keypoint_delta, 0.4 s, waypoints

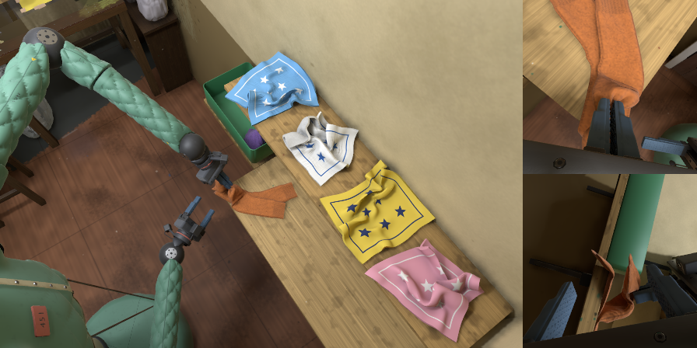R -233 1304 498, 49 0 87, -43 -87 25, 80. L -141 1230 553, 50 82 -28, -49 0 -87, 3. Base. Camera 2079, -2 90 43, 100 2 0

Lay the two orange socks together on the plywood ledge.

R500500500499501501500499499 L505524498503499504499499496 B500500500
